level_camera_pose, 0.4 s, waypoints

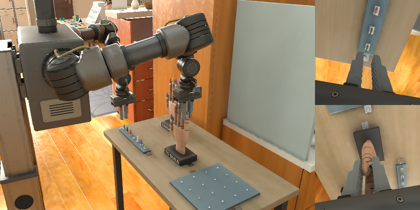R 116 530 1148, 0 100 0, -85 0 -52, 17. L -177 663 1425, 0 100 0, -86 0 -51, 15. Base. Camera 749, 0 39 92, 100 1 0
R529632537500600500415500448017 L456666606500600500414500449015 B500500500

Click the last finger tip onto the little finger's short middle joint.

R529632537500600500415500448030
